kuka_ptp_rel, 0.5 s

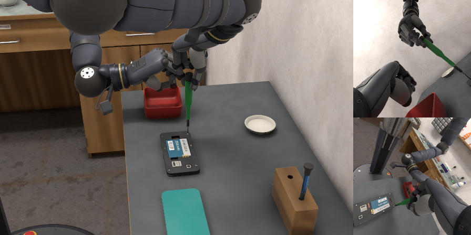R joints 67 20 -90 69 111 -76 -100, 476 -36 1020, 2 4 -100, -77 63 1, 1, tips 16 37 124, 16 61 125, 7 45 63, -10 43 56, -22 42 51. L joints 16 18 -82 80 -79 -88 106, 464 78 961, 83 26 -49, -51 2 -86, 0, tips 21 -44 81, 17 -48 124, 6 -44 74, -10 -40 66, -23 -38 60. Torso joints 919. Base. Camera 509 -868 1489, -6 83 -56, 100 7 -1

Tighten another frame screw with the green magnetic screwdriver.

R: PTP_REL {A1 -0.41, A2 3.84, A3 -0.38, A4 5.30, A5 -0.74, A6 7.99, A7 10.00}
R: GRIP(0.0)
